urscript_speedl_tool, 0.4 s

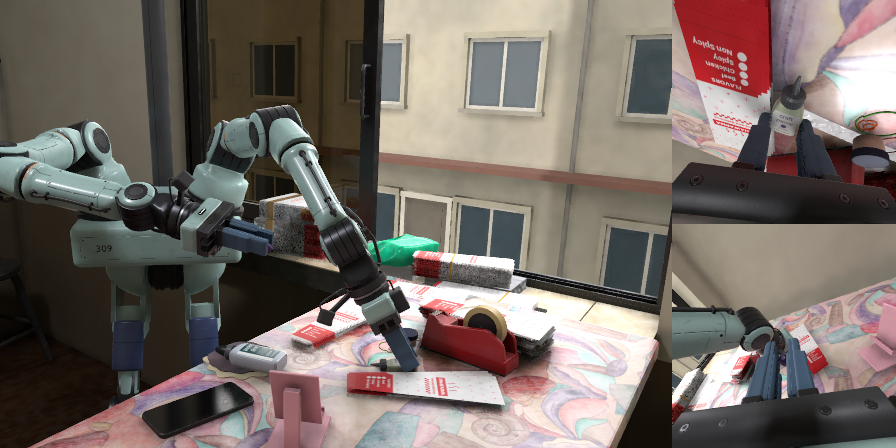R -111 262 925, 95 19 -25, -30 31 -90, 13. L 130 460 928, 50 86 -11, 3 11 99, 31. Camera 485, 0 24 97, 100 -2 0

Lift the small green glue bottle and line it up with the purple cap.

speedl(in_tool([0.000, 0.000, 0.000, 0.00, 0.00, 0.00]), a=5) # right
rq_move(255) # right
speedl(in_tool([-0.020, -0.006, -0.049, -0.01, 0.02, 0.00]), a=5) # left
rq_move(187) # left
